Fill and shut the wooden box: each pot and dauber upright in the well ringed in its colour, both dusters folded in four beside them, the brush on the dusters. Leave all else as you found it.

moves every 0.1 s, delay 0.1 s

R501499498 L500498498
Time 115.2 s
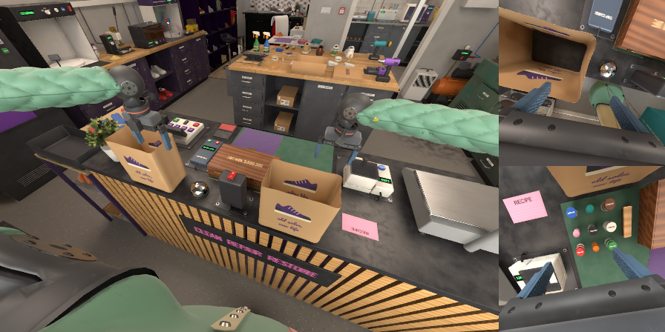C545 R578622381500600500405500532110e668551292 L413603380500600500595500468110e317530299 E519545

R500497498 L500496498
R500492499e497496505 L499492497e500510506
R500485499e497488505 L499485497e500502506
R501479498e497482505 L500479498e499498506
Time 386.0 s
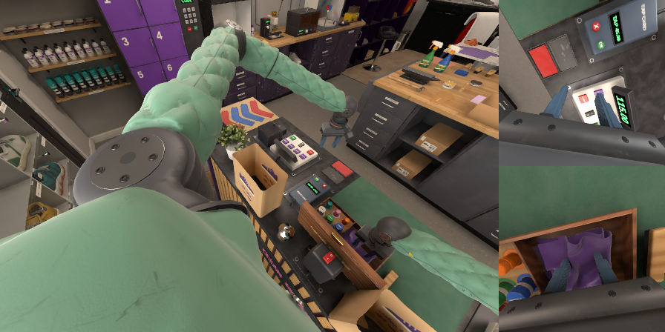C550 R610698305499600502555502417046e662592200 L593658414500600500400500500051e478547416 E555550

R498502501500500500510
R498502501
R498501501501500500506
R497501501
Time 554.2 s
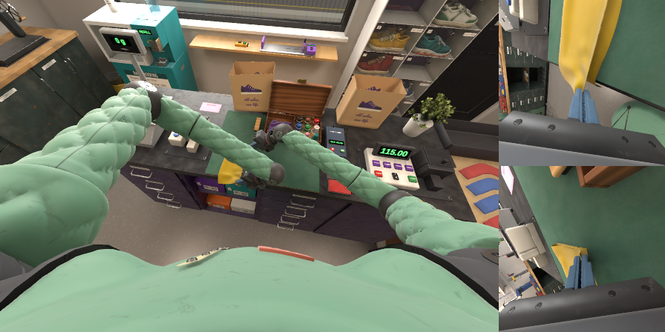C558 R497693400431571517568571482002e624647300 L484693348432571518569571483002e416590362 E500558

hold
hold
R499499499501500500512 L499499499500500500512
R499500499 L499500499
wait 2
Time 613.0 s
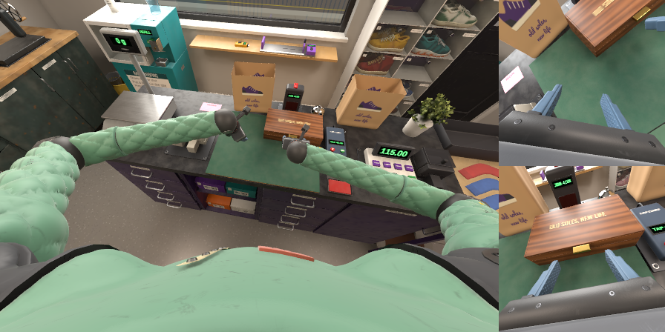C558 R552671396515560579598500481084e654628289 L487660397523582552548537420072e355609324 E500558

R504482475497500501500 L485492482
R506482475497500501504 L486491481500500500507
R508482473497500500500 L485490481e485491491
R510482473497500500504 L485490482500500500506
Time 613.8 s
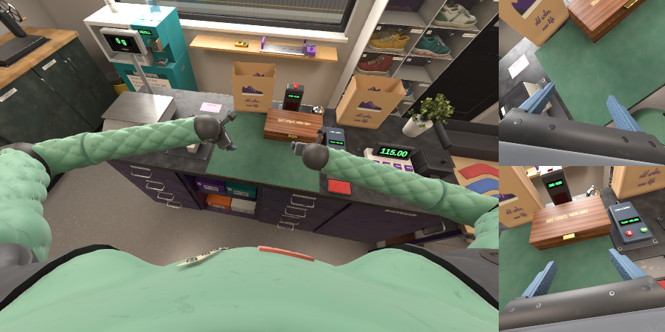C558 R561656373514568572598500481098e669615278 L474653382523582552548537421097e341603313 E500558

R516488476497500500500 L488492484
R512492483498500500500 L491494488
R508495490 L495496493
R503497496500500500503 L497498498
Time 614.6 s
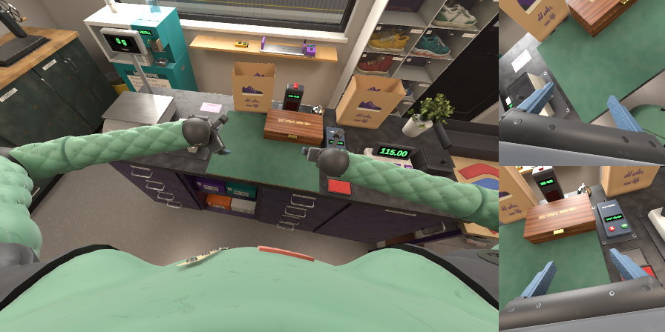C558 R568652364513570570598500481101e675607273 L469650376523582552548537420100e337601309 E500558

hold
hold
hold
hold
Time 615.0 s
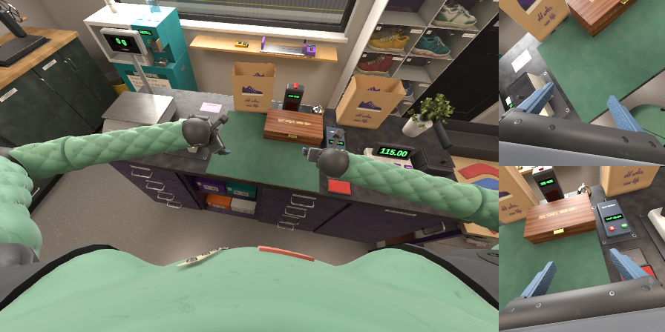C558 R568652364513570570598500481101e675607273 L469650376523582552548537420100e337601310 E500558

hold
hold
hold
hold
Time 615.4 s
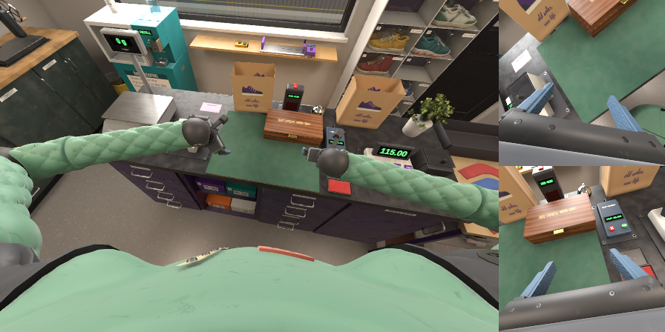C558 R568652364513570570598500481101e675607273 L469650376523582552548537420100e337601310 E500558

hold
hold
hold
hold
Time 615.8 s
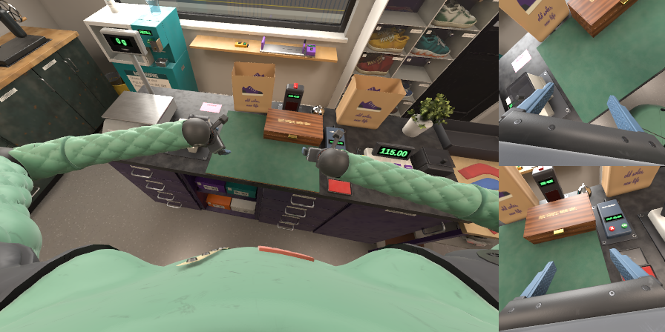C558 R568652364513570570598500481101e675607273 L469650376523582552548537420100e337601310 E500558

done
